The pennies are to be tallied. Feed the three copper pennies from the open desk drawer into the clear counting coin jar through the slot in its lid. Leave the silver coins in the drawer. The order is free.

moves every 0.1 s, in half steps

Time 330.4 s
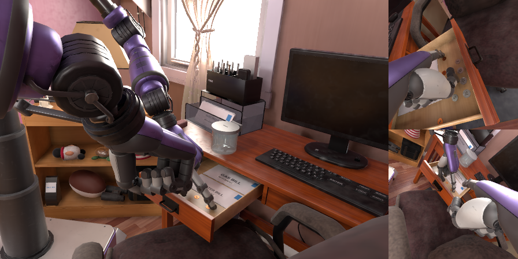C523 R479598368503599490544508589000t557636665i547751669m509570612r483566603l461566596e367476289 L488656472488599507416486552000t558364667i547250671m510429612r483434602l462436596e422526588

L472504516i499499498
L479504512i499498497
L488502507i499497496
Li499498498
Li500501502
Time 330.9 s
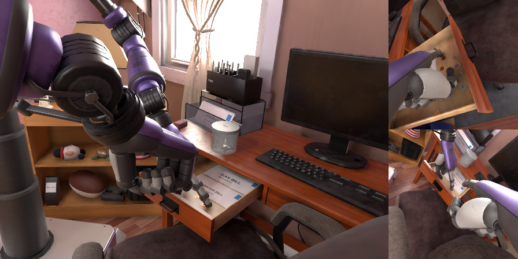C523 R479598368504599490544508589000t557636665i547751669m509570612r483566603l461566596e367476289 L484656474488599508416485552000t558364667i546247666m510429612r483434602l462436596e421526591

Li501504506
Li502505506
L496498501i503506508
L497494500i503506507
L505484493501500502500i502503503
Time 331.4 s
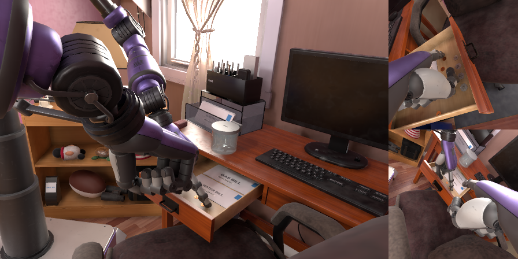C523 R479598368504599490544508589000t557636665i547751669m509570612r483566603l461566596e367476289 L484655474488599507416486552000t558364667i548251673m510429612r483434602l462436596e421526591

L517472486500502500500i501496495
L532458473499502496500i498496494
L546448462498502494500i498497496
L557440453495502491500i498500499e536474452
L564436449494502489500i499500500e536472452
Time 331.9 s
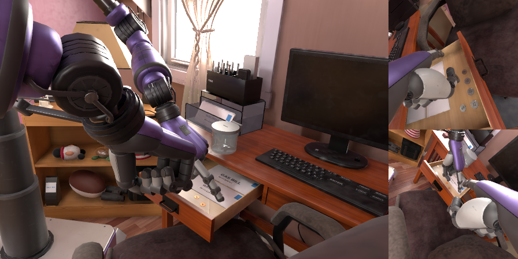C523 R479598369504599490544508589000t557636665i547751669m509570612r483566603l461566596e367476289 L493646467491599505416490553000t558364667i547249669m510429612r483434602l462436596e426522587

L563436448493502488500e530476452
L563438451493502488500e527478451
L558442454493502488500e523480455
L548450460491502489500e518484459
L532466476494500489500
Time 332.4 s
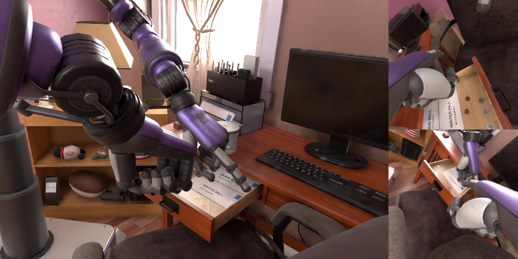C523 R479598368504599490544508589000t557636665i547751669m509570612r483566603l461566596e367476289 L513628451501600499417501556000t558364667i547249669m510429612r483434602l462436596e433516578

L517480486
L503492495
L500498500497500497500
L497500503
hold
